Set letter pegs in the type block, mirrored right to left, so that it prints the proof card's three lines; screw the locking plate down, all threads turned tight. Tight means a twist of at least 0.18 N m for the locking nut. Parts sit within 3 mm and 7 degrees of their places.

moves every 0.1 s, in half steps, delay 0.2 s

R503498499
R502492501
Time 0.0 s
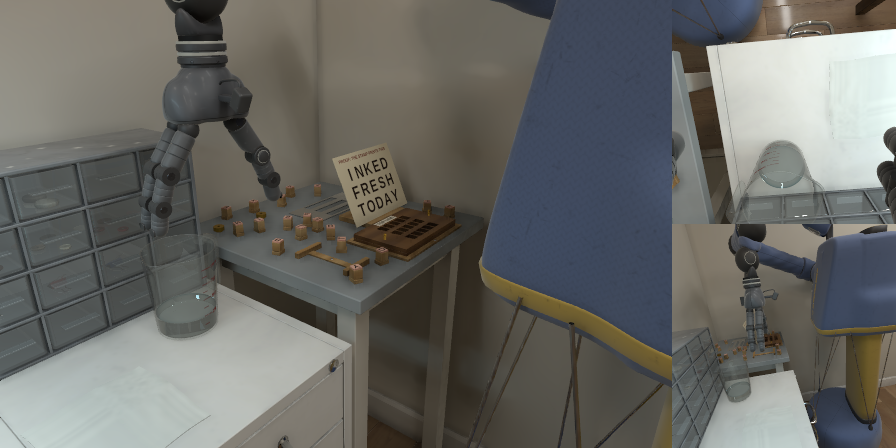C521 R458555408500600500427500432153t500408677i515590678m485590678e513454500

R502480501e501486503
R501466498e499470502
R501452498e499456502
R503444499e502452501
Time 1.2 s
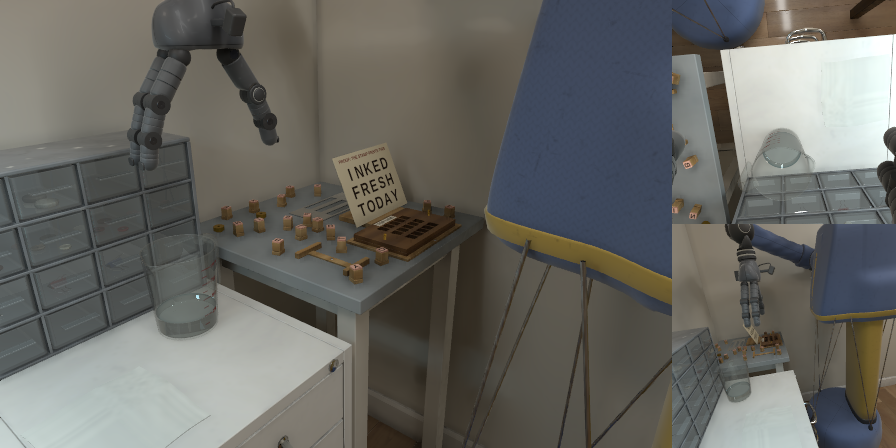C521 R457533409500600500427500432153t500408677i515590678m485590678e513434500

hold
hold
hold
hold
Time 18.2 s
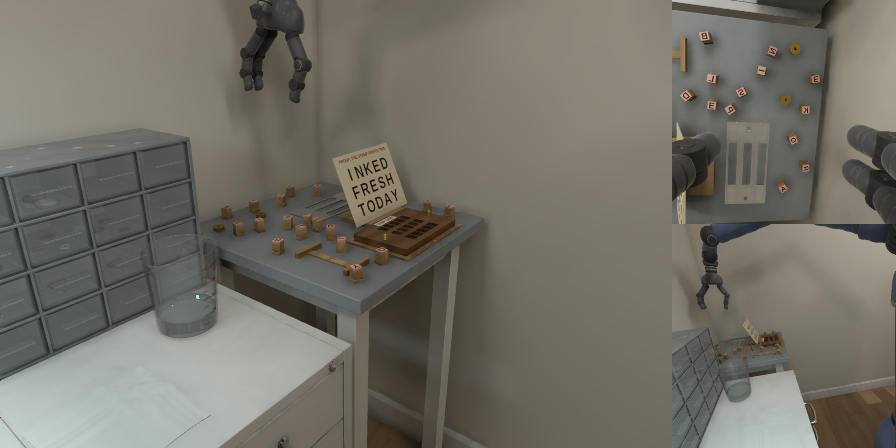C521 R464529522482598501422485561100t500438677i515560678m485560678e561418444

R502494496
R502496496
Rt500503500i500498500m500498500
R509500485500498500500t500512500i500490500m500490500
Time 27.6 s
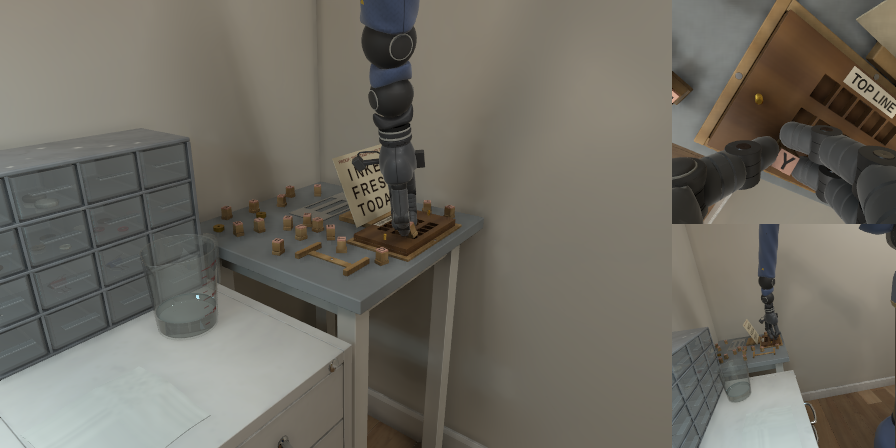C521 R531593482511598517514481597005t500484676i515506675m485517678e520404425

R512500497503500522500
R511500498503500522500
R508498497503500515500
hold
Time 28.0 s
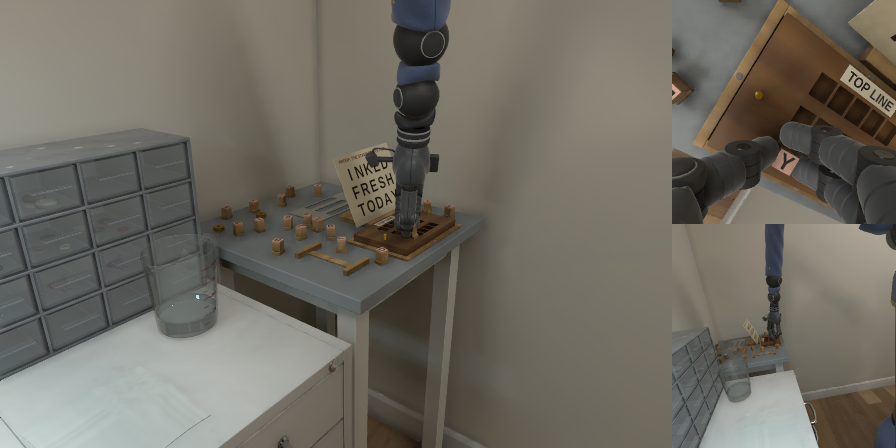C521 R533594481498598520516481597005t500484676i515506675m485517678e526404427

hold
hold
Rt500503499m500494498
Rt500500501m500499500
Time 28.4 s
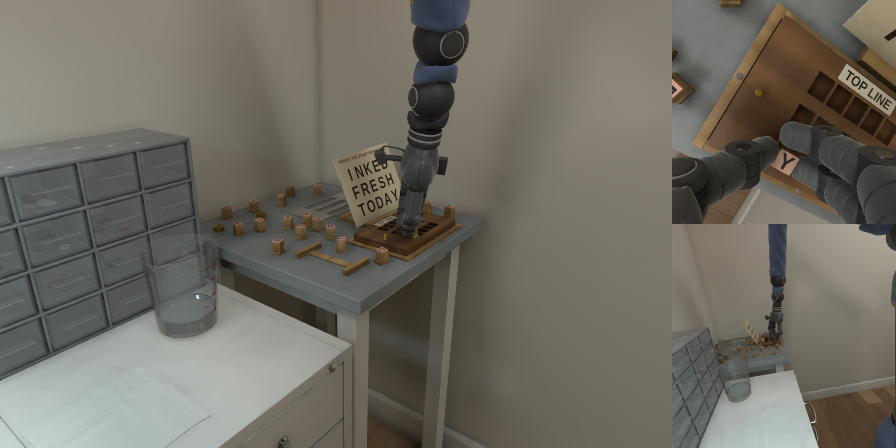C521 R533594481491597521517481597005t500484676i515506675m485516678e529404429

Rt500499500i500502500m500501500
Rt500498499i500503500m500503499
Rt500497499i500504500m500503499
hold
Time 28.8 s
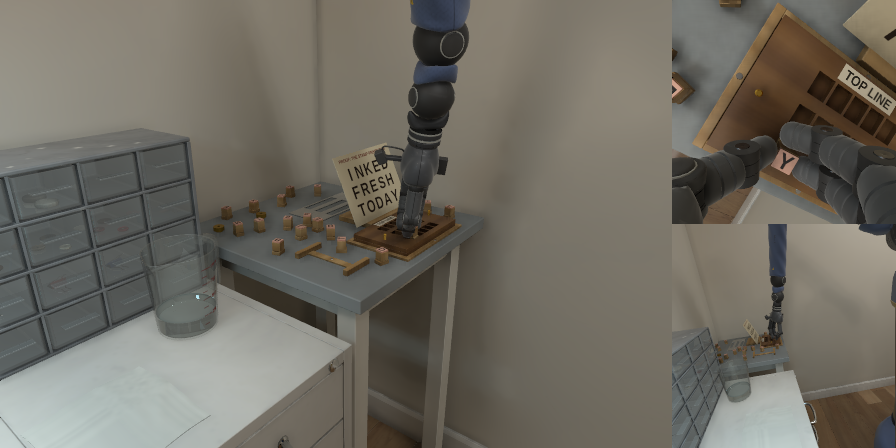C521 R533594481491597521518481597007t500483677i515506675m485518679e529404429

Ri500504500
Ri500506501m500499500
Ri500507502
Ri500506502
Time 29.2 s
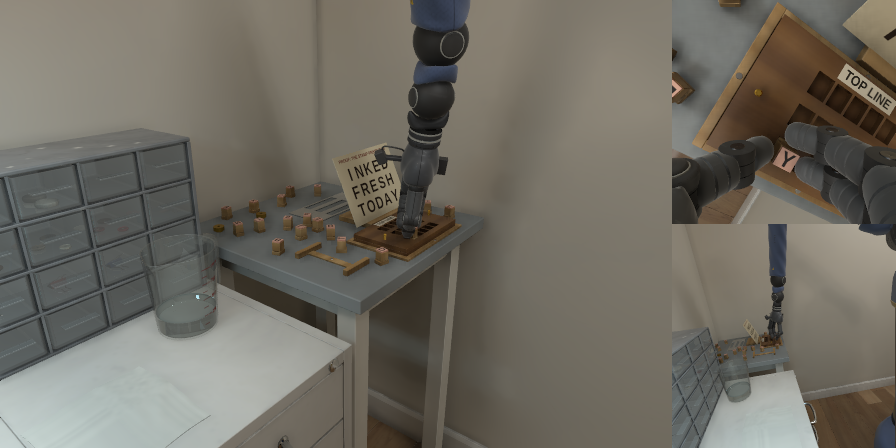C521 R533594481491597521517481597013t500480676i515511675m485520678e529404429

R502496499i500504502
R502490499
R501482497
R501476497
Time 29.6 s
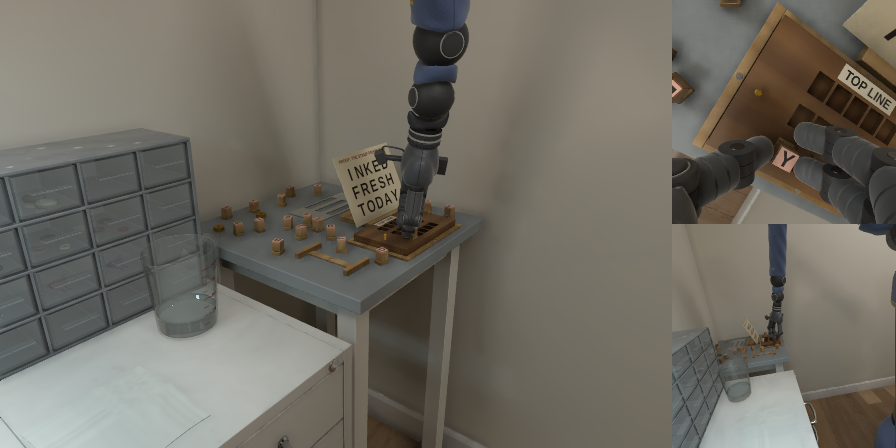C521 R533593481491597521517481597016t500480676i515518677m485519678e529404429

R490468499498504501500i500501500e509484492
R473460499498512504500
R451462501496532508500
R430474503492558513500
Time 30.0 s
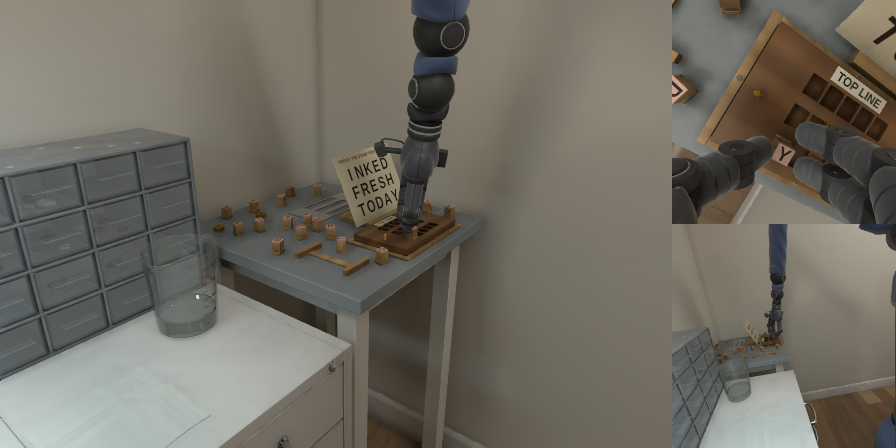C521 R532589481491598520519481597017t500480676i515519678m485519678e530400426

R421486504489576517500
R422492506490582518500
R430494506490584518500
R436494509490586518500
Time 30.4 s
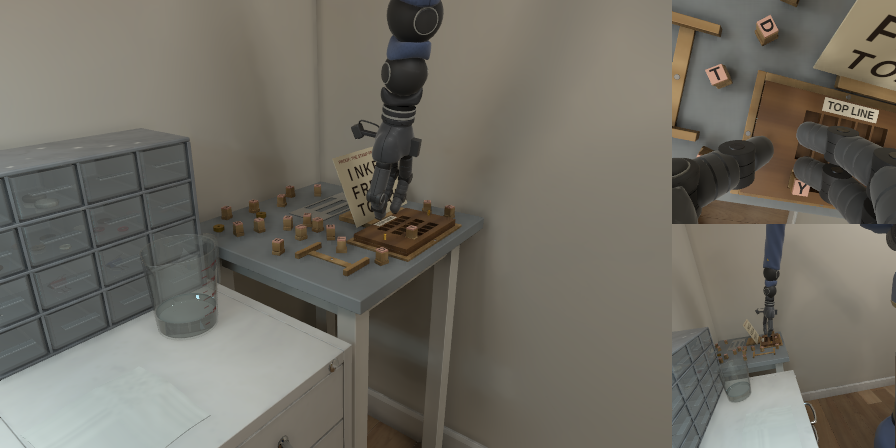C521 R517583482490598518561492579017t500480676i515519678m485519678e535396425

R442496514489586517500
R447496521489586517500
R454498528489586517500e536538536
R458498535489588517500e537542538
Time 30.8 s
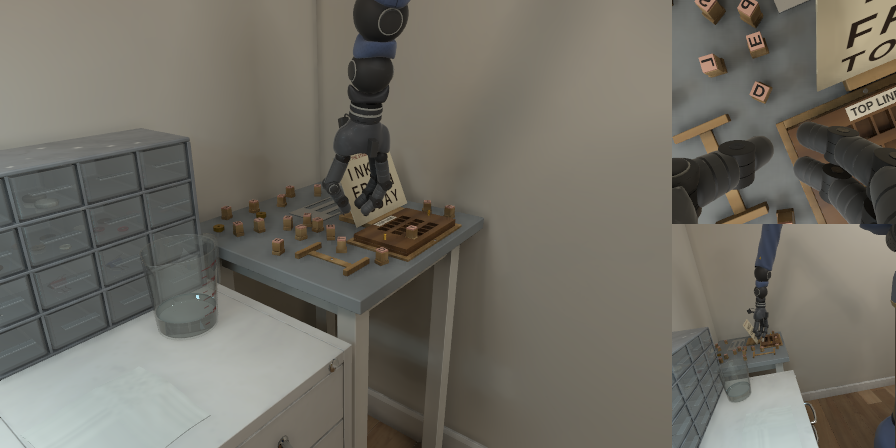C521 R504583484489598517594504535017t500480676i515519678m485519678e540398428

R464496540488588515500e533546538
R470494541488586515500
R474496544488586515500
R479498545490586514500
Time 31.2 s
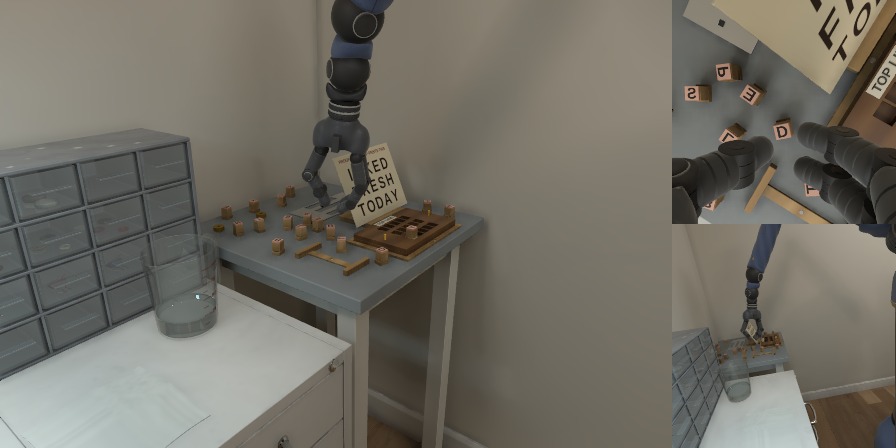C521 R494583493488598514591516462017t500480676i515519678m485519678e550406436

R483496547489588512500
R486496548489586512500
R486496548487586513500
R489496548486588512500
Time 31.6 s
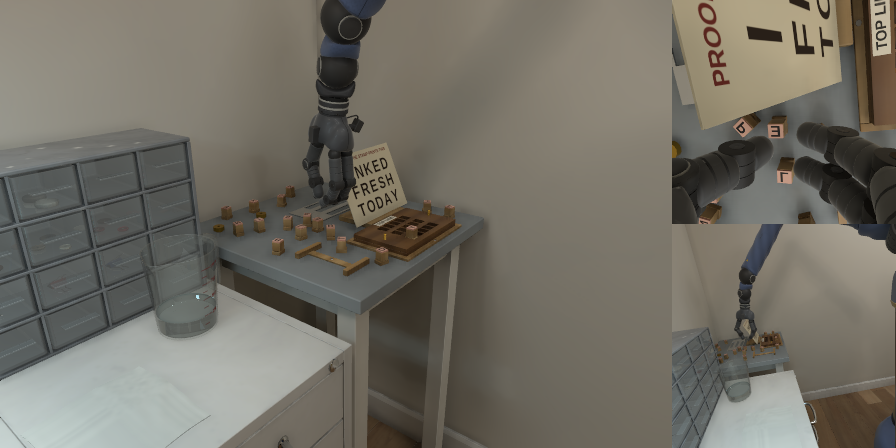C521 R489583503488598512548517414017t500480676i515519678m485519678e557414442

R491496549488588510500
R493498548488588510500
R493496548487586509500
R493496548487586509500
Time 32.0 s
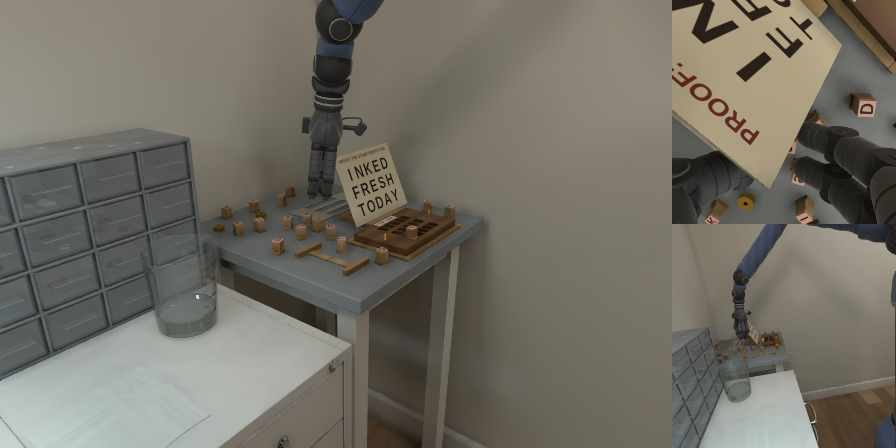C521 R487583512487599510493509401017t500480676i515519678m485519678e562422446

R494496549487588509500
R496496553487588509500
R496496553486586507500
R496498553486586507500
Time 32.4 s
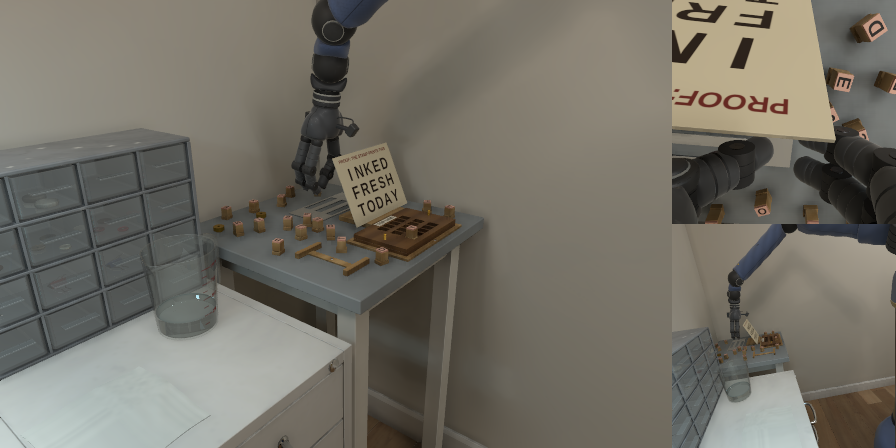C521 R486583523486599508433497425017t500480676i515519678m485519678e566433451

R498496554486588507500
R496498555486586504500
R497498557486586504500
R495500558486586504500
